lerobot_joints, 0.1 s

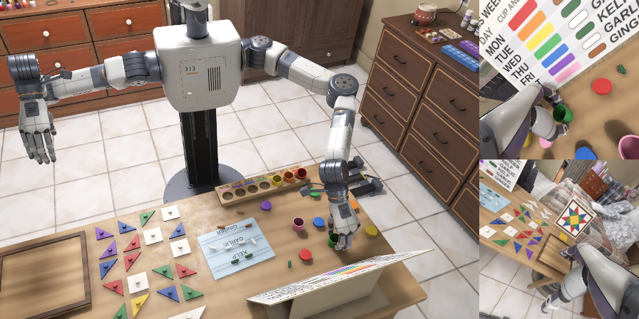R joints -38 73 81 119 89 -97 12, 354 -493 278, 0 0 -100, 100 0 0, 96, tips 15 -12 123, 21 106 124, 4 106 125, -13 107 122, -28 104 102. L joints 84 40 -98 72 -119 50 -131, 722 276 26, 0 0 -100, -100 -8 0, 34, tips 15 -23 124, 24 -72 126, 6 -72 125, -10 -40 66, -21 -39 60. Torso joints 578. Base. Camera 1266 -197 1025, -68 20 -71, 27 96 1
{"right_j1.pos": -38.2, "right_j2.pos": 72.9, "right_j3.pos": 81.5, "right_j4.pos": 119.0, "right_j5.pos": 89.0, "right_j6.pos": -97.1, "right_j7.pos": 12.2, "right_grip.pos": 100, "right_thumb_x.pos": 14.9, "right_thumb_y.pos": -12.0, "right_thumb_z.pos": 123.1, "right_index_x.pos": 21.1, "right_index_y.pos": 105.6, "right_index_z.pos": 124.2, "right_middle_x.pos": 3.9, "right_middle_y.pos": 106.3, "right_middle_z.pos": 125.3, "right_ring_x.pos": -12.6, "right_ring_y.pos": 106.7, "right_ring_z.pos": 121.6, "right_little_x.pos": -28.2, "right_little_y.pos": 104.4, "right_little_z.pos": 102.2, "left_j1.pos": 84.4, "left_j2.pos": 40.4, "left_j3.pos": -97.7, "left_j4.pos": 71.9, "left_j5.pos": -118.5, "left_j6.pos": 50.3, "left_j7.pos": -130.6, "left_grip.pos": 35, "left_thumb_x.pos": 15.1, "left_thumb_y.pos": -22.6, "left_thumb_z.pos": 124.4, "left_index_x.pos": 23.8, "left_index_y.pos": -71.7, "left_index_z.pos": 125.6, "left_middle_x.pos": 6.2, "left_middle_y.pos": -71.6, "left_middle_z.pos": 125.4, "left_ring_x.pos": -9.7, "left_ring_y.pos": -40.1, "left_ring_z.pos": 65.9, "left_little_x.pos": -21.4, "left_little_y.pos": -39.1, "left_little_z.pos": 59.6, "t1.pos": 577.5, "forward.pos": 0.0, "left.pos": 0.0, "turn_left.pos": 0.0}

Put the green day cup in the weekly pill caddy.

{"right_j1.pos": -38.2, "right_j2.pos": 72.9, "right_j3.pos": 81.5, "right_j4.pos": 119.0, "right_j5.pos": 89.0, "right_j6.pos": -97.1, "right_j7.pos": 12.2, "right_grip.pos": 100, "right_thumb_x.pos": 14.9, "right_thumb_y.pos": -12.0, "right_thumb_z.pos": 123.1, "right_index_x.pos": 21.1, "right_index_y.pos": 105.6, "right_index_z.pos": 124.3, "right_middle_x.pos": 3.9, "right_middle_y.pos": 106.3, "right_middle_z.pos": 125.3, "right_ring_x.pos": -12.6, "right_ring_y.pos": 106.7, "right_ring_z.pos": 121.6, "right_little_x.pos": -28.2, "right_little_y.pos": 104.3, "right_little_z.pos": 102.2, "left_j1.pos": 84.4, "left_j2.pos": 40.4, "left_j3.pos": -97.7, "left_j4.pos": 71.9, "left_j5.pos": -118.5, "left_j6.pos": 50.3, "left_j7.pos": -130.6, "left_grip.pos": 28, "left_thumb_x.pos": 15.5, "left_thumb_y.pos": -28.5, "left_thumb_z.pos": 123.4, "left_index_x.pos": 23.3, "left_index_y.pos": -65.8, "left_index_z.pos": 125.1, "left_middle_x.pos": 6.3, "left_middle_y.pos": -66.4, "left_middle_z.pos": 124.5, "left_ring_x.pos": -9.7, "left_ring_y.pos": -40.1, "left_ring_z.pos": 64.9, "left_little_x.pos": -21.7, "left_little_y.pos": -39.3, "left_little_z.pos": 59.1, "t1.pos": 577.5, "forward.pos": 0.0, "left.pos": -0.2, "turn_left.pos": 0.0}
